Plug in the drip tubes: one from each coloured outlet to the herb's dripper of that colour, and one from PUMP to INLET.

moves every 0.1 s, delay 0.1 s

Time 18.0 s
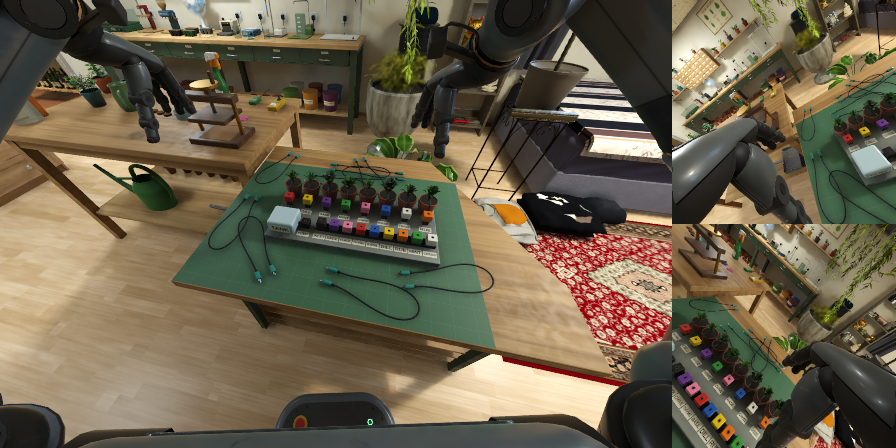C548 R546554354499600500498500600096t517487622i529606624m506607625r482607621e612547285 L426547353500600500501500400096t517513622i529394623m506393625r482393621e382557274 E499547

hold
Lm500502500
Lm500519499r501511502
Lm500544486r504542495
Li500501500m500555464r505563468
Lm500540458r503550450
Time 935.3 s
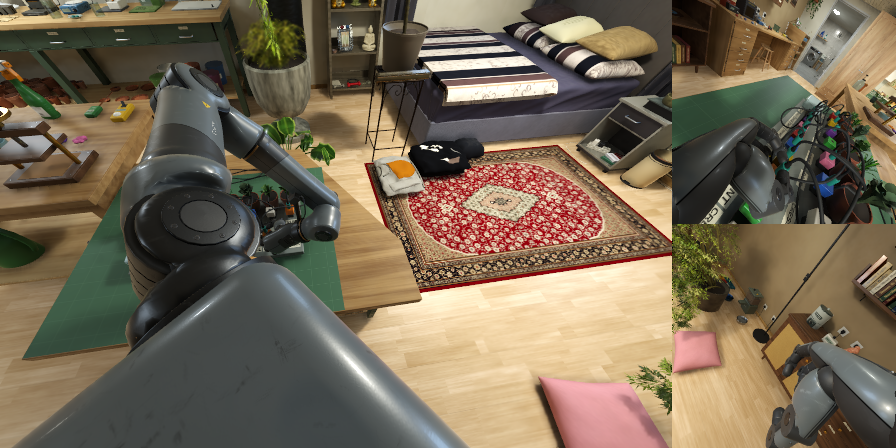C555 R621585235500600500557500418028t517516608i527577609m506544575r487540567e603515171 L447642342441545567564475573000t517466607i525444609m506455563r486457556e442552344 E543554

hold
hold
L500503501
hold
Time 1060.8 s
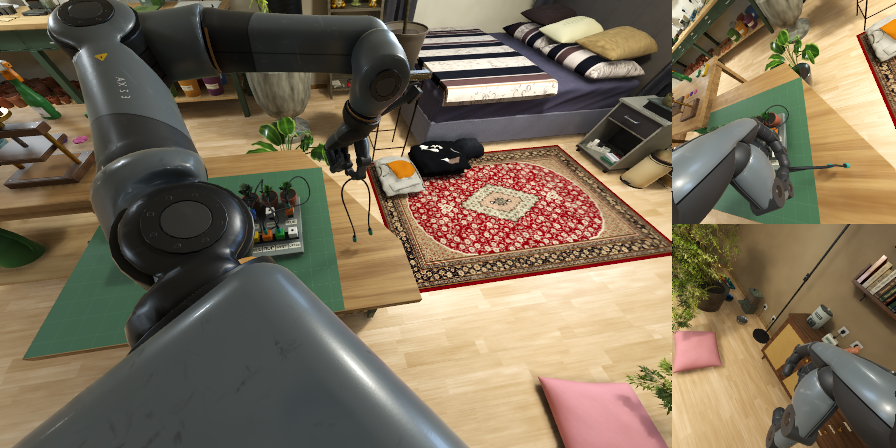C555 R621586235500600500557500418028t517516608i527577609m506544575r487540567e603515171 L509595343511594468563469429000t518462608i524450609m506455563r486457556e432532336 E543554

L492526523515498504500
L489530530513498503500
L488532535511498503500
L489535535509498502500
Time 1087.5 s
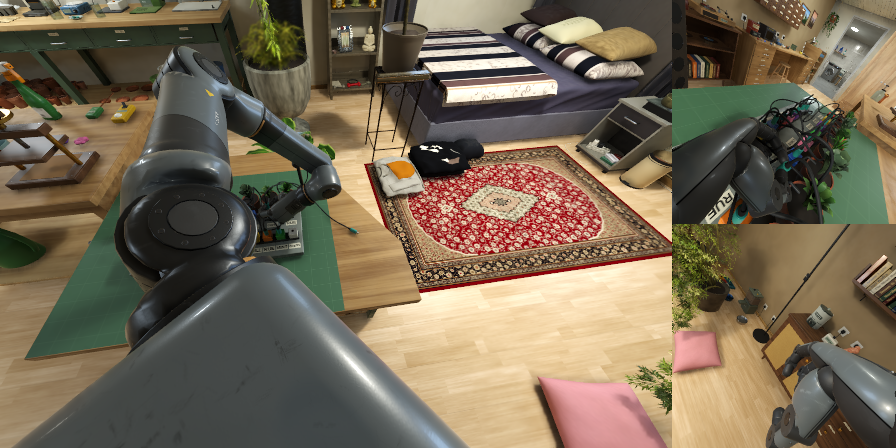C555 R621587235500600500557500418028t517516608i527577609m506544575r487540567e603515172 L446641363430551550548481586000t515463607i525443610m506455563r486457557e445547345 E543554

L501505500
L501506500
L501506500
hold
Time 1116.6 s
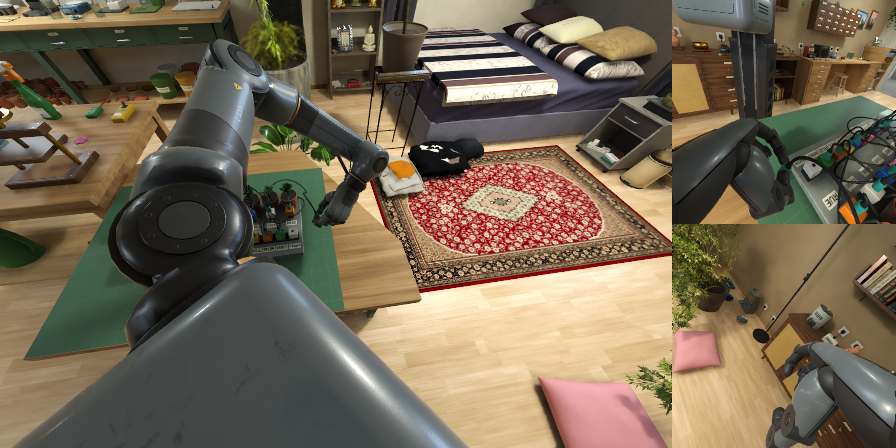C555 R621586235500600500557500418028t517516608i527577609m506544575r487540567e603515172 L485633347430570514509489599000t517466608i525444609m506455563r486457557e460545348 E543554

L479497495506498516500
L474510494504498511500
L473520495502499506500
L483514497
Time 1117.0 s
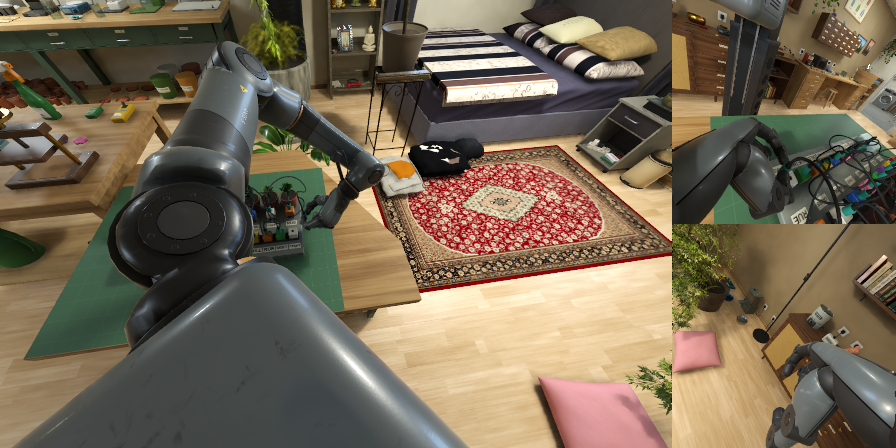C555 R621586235500600500557500418028t517516608i527577609m506544575r487540567e603515172 L474634345417553517509483598000t517466608i525444609m506455563r486457557e459548348 E543554

L495504499
hold
hold
hold
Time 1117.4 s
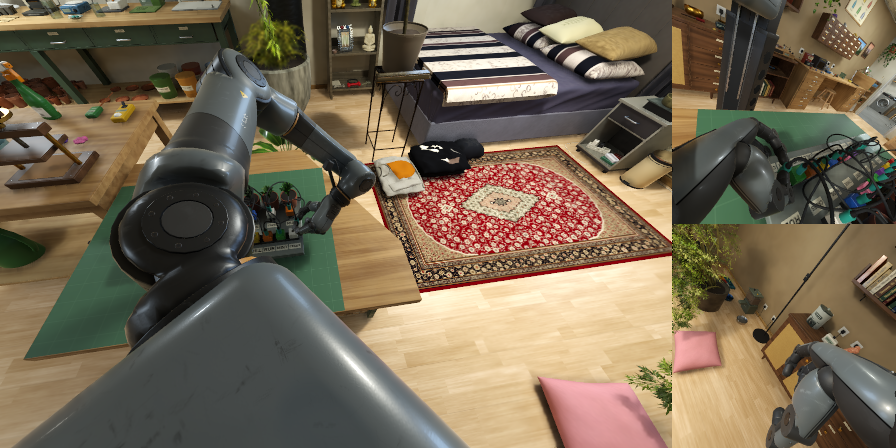C555 R621586235500600500557500418028t517516608i527577609m506544575r487540567e603515172 L472636344417552517510483598000t517466608i525444609m506455563r486457557e459548348 E543554

hold
hold
hold
hold
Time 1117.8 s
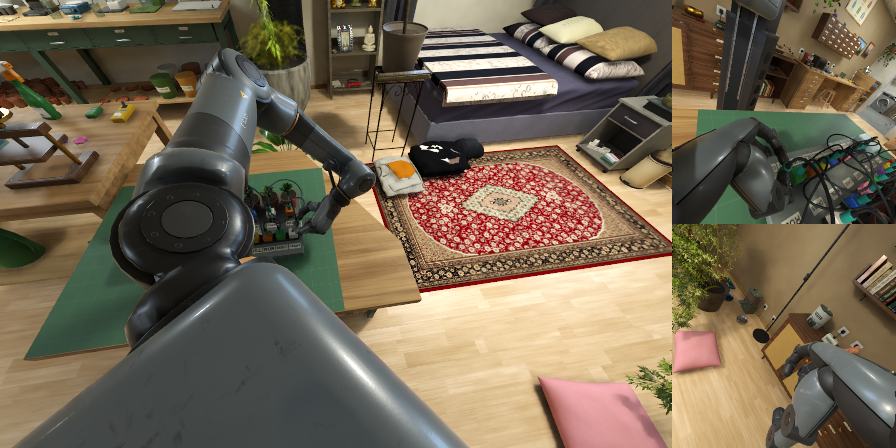C555 R621586235500600500557500418028t517516608i527577609m506544575r487540567e603515172 L472636344417553517510483598000t517466608i525444609m506455563r486457557e459548348 E543554

hold
hold
hold
hold
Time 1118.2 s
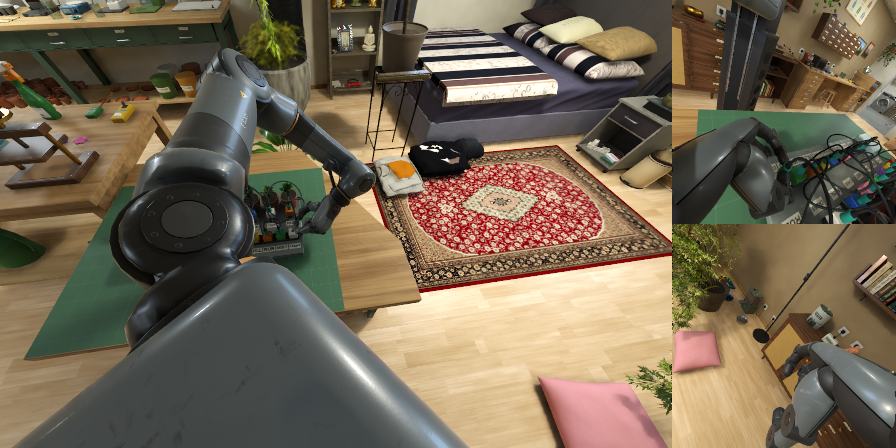C555 R621586235500600500557500418028t517516608i527577609m506544575r487540567e603515172 L472636344417553517510483598000t517466608i525444609m506455563r486457557e459548348 E543554

L491504498501500499500
L483509497502499498500
L486511498
L495511499e505504501
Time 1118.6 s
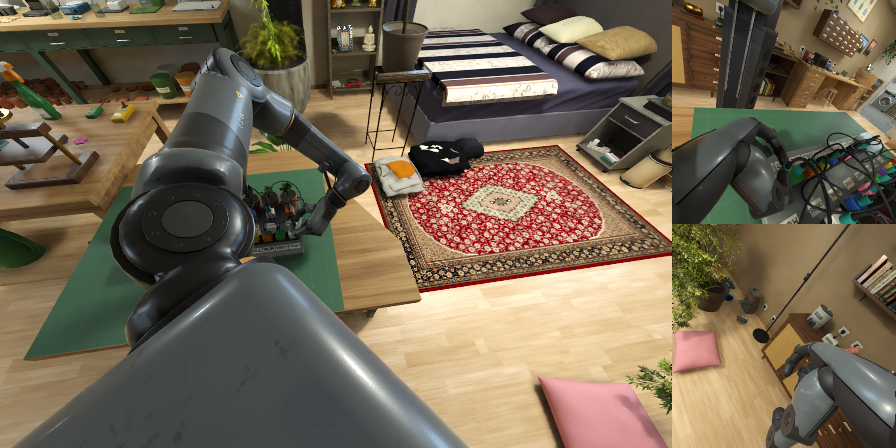C555 R621586235500600500557500418028t517516608i527577609m506544575r487540567e603515172 L467639343417554517508481598000t517466608i525444609m506455563r486457557e456548347 E543554

Re500501499 L501507500i500508494
L502503500
hold
hold
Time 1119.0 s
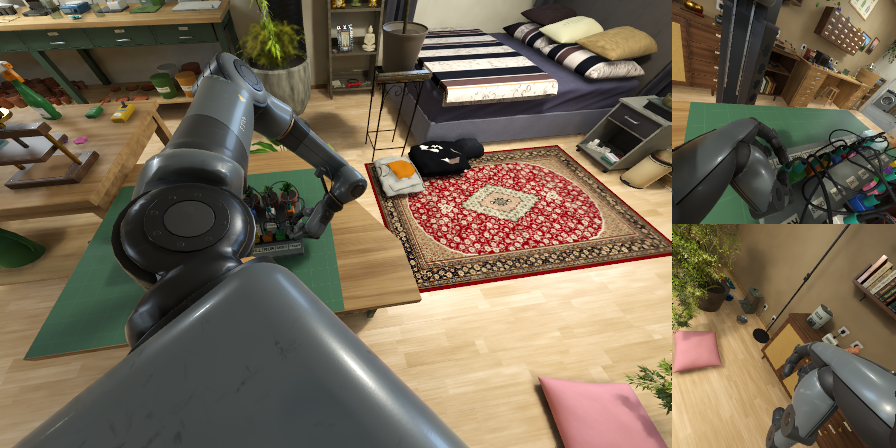C555 R621586235500600500557500418028t517516608i527577609m506544575r487540567e603515172 L467641343417554517508481598000t517466608i525444609m506455563r486457557e457549347 E543554

L499501500
L499503500
L500504500
L500504500
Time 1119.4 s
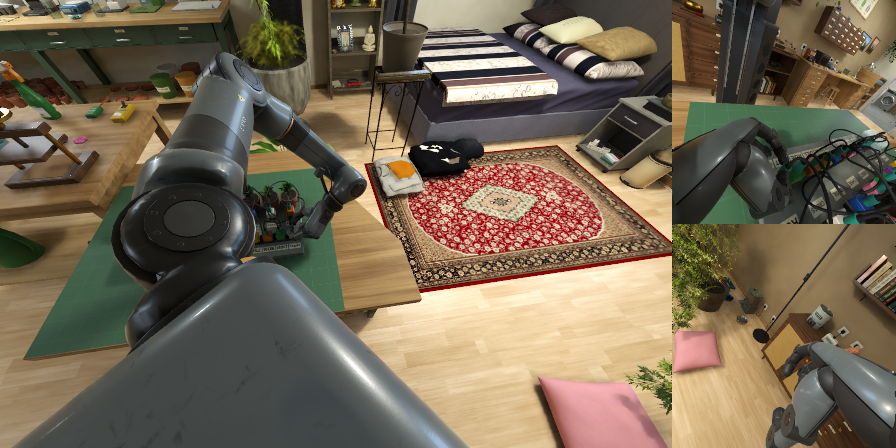C555 R621586235500600500557500418028t517516608i527577609m506544575r487540567e604515172 L467642343418554517508481598000t517466608i525444609m506455563r486457557e457549348 E543554

L500504500
L500505500i499509494
L500505500t501491497i499510493
L500505500t501489495i499512492
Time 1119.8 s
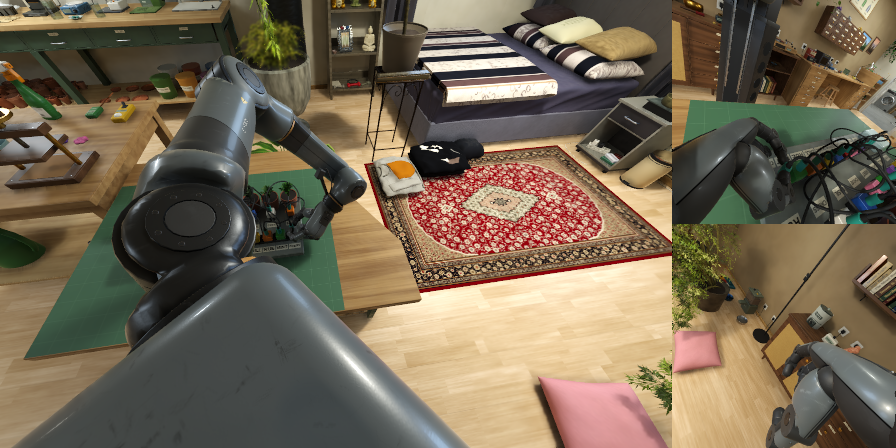C555 R621586235500600500557500418028t517516608i527577609m506544575r487540567e603515172 L467643344417554517508481598001t518467608i525445608m506455563r486457557e458550348 E543554

Lt501487494i499513491
Lt501485493i499514490
Lt502483492i499515489
hold
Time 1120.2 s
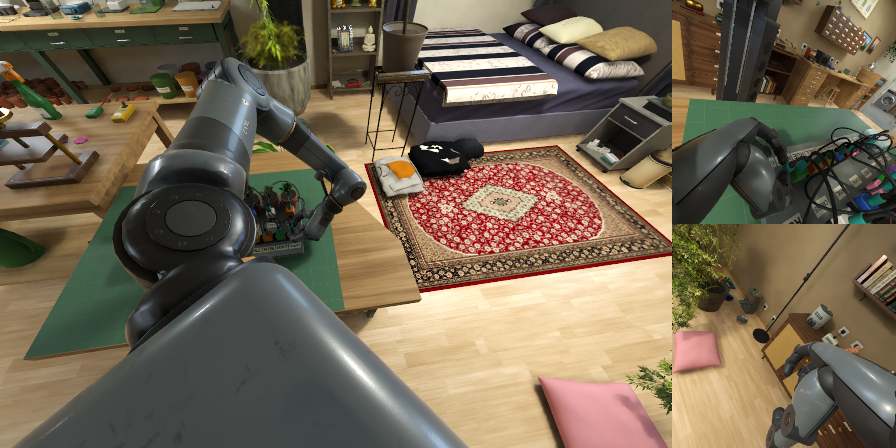C555 R621586235500600500557500418028t517516608i527577609m506544575r487540567e603515172 L467644343417554517508481598001t518467608i525445608m506455563r486457557e458551348 E543554

Lt501487494i499512492
L500501500t501496499i500504498
L499500500t500501500i500499500
Lt500502500
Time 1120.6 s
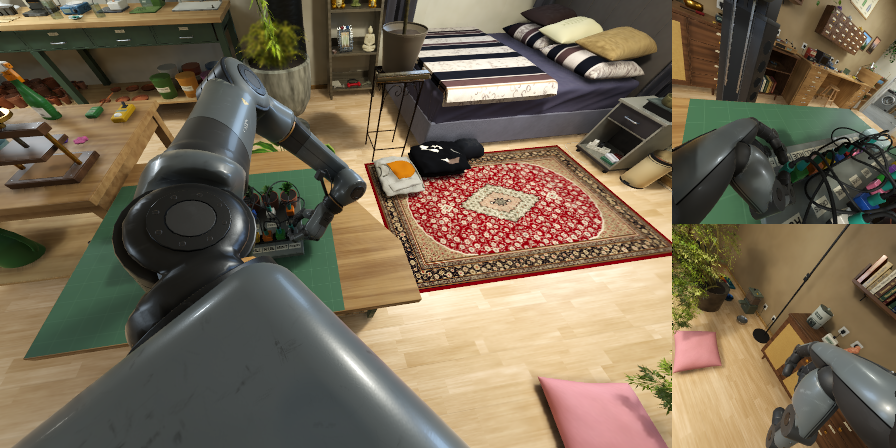C555 R621586235500600500557500418028t517516608i527577609m506544575r487540567e603515172 L467644343418554517508481598001t518467608i525444608m506455563r486457557e458550348 E543554

L500499500t500503500i500498500
Lt500503500i500497500
Lt500503500i500496500m500500501
L499498500t500501500i500496500m500501504r500501504
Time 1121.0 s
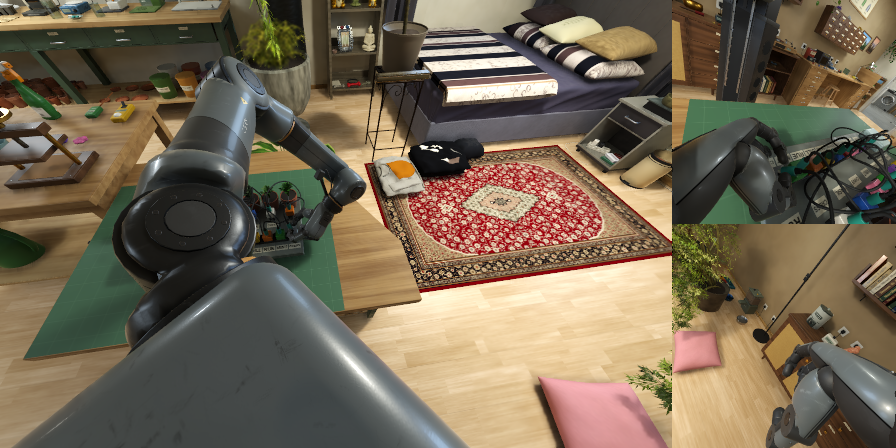C555 R621586235500600500557500418028t517516608i527577609m506544575r487540567e603515172 L467644343418554517508481598006t518471608i525441608m506455563r486457557e458550348 E543554

L498496500t500499500m500501505r500501505
Lm500500506r500501505
Lm500500506r500501505
Lm500500505r500501504
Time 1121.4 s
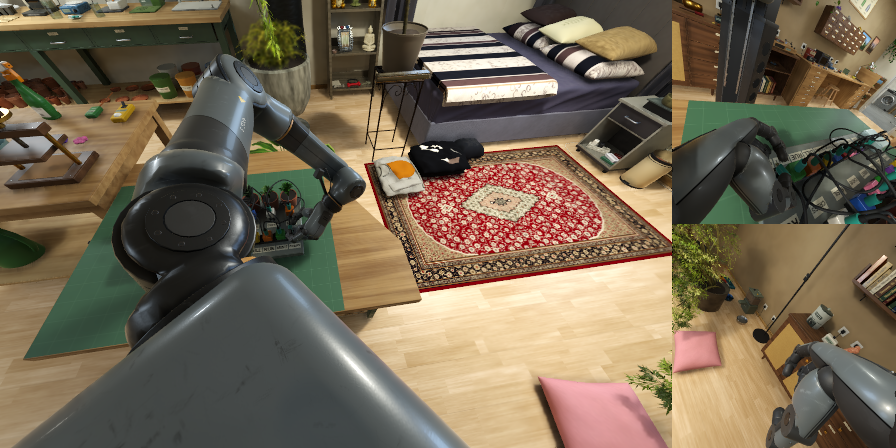C555 R621586235500600500557500418028t517516608i527577609m506544575r487540567e603515172 L467643343418554517508481598006t518470608i525439608m506456570r487459563e457550348 E543554

Li500499501m500500504r500501504
L501499501500501500500t500501500i500498501
L505493503496504498500
L509488504492508496500i500499500m500500501
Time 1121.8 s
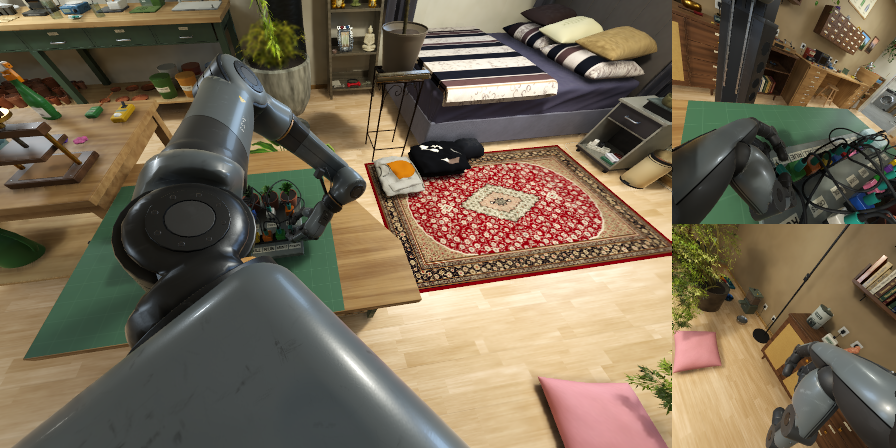C555 R621586235500600500557500418028t517516608i527577609m506544575r487540567e603515172 L467641344419555518511483598008t518470608i525437609m506456574r487460566e457549347 E543554

L508490503490511494500
L505493501488512494500
L502496501488512494500
L501497501488512494500
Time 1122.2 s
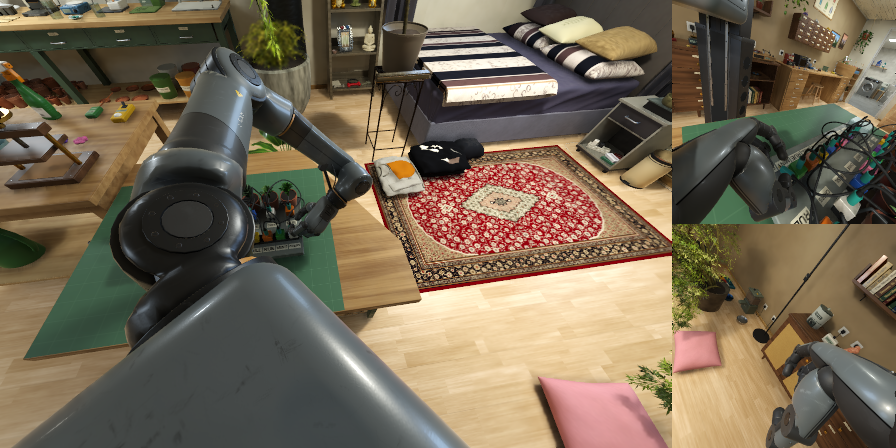C555 R621586235500600500557500418028t517516608i527577609m506544575r487540567e603515172 L470638345428566521527498596008t518471608i525437609m506456575r487460567e457547347 E543554

L501497501488513495500e502494500
L502496501488513495500
L502496501488512494500
L501497501488512494500
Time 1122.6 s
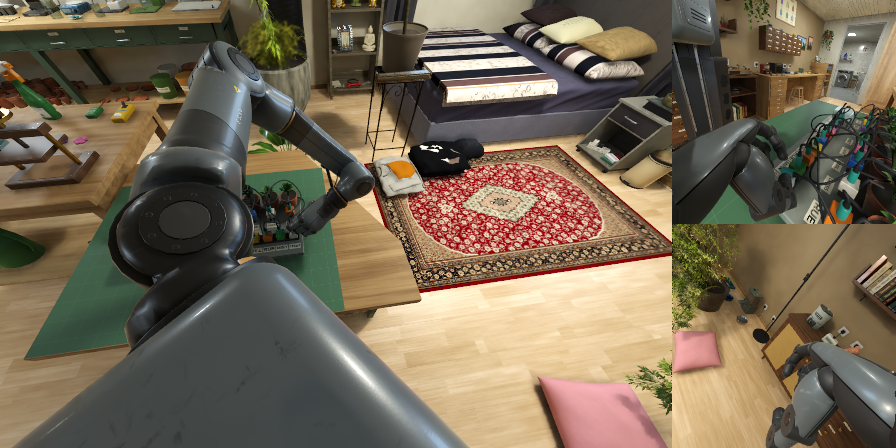C555 R621586235500600500557500418028t517516608i527577609m506544575r487540567e603515172 L471638345438576521545513588008t518471608i525437609m506456575r487460567e457545347 E543554

L500497501488512494500
L501497501488513494500
L501497501488513494500
L501497501488512494500
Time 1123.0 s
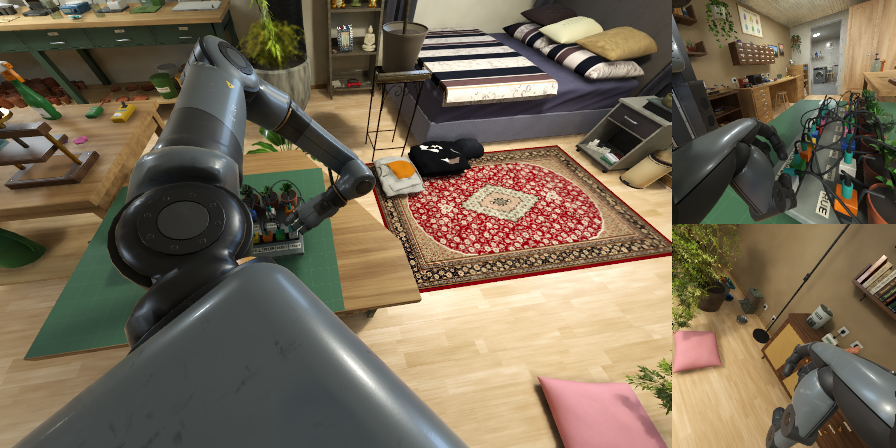C555 R621586235500600500557500418028t517516608i527577609m506544575r487540567e603515172 L472637346449584517562523575008t518471608i525437609m506456575r487460567e455543347 E543554

L500497502488512494500
L500497502488512494500
L498498502488512494500
L497498502488512494500
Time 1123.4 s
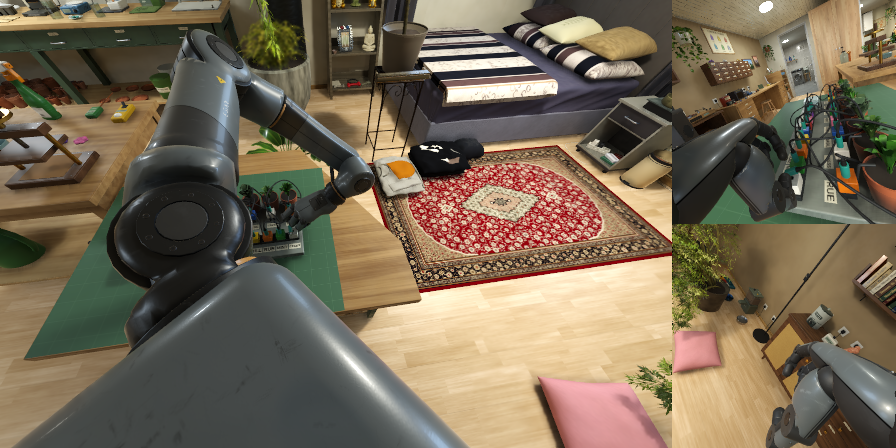C555 R621586235500600500557500418028t517516608i527577609m506544575r487540567e603515172 L472636346460591508577529557008t518471608i525437609m506456575r487460567e452542346 E543554

L497499501489512495500
L497500500489513495500
L496501500488513494500
L496502500488512494500
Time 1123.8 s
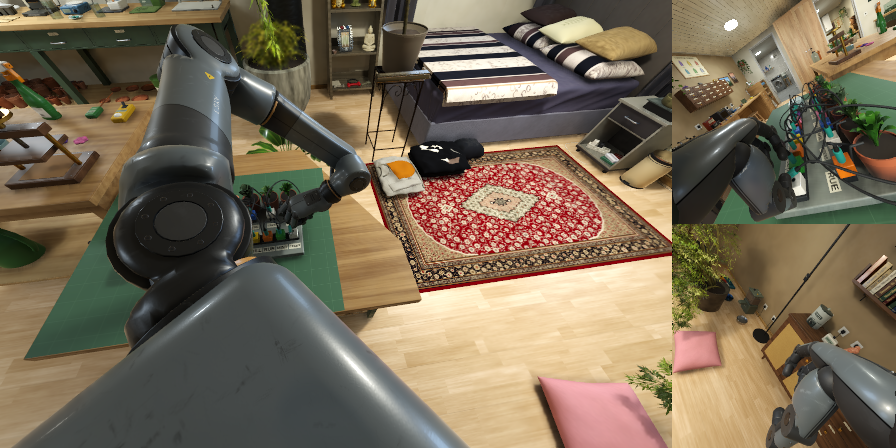C555 R621586235500600500557500418028t517516608i527577609m506544575r487540567e603515172 L471636346469595498588530536008t518471608i525437609m506456575r487460567e448540345 E543554

L496502500488512494500
L495503499488512494500
L490506498489511494500
L487509497491510495500
